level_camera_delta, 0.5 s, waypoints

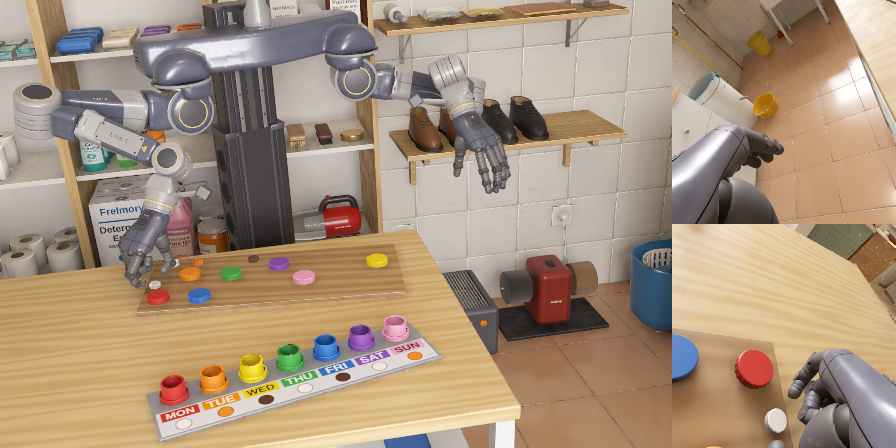R -403 672 1299, 0 100 0, -54 0 -84, 26, tips 16 18 107, 16 75 108, 7 43 74, -10 40 66, -21 39 59. L 253 579 1498, 0 100 0, -47 0 89, 96, tips 15 12 123, 21 -106 124, 4 -106 125, -13 -107 122, -28 -104 102. Base. Camera 691, -3 40 91, 100 7 0

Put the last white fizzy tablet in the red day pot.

R500516499500500500481t501512500i502485500m500500500r500500500l500500500 L500500500
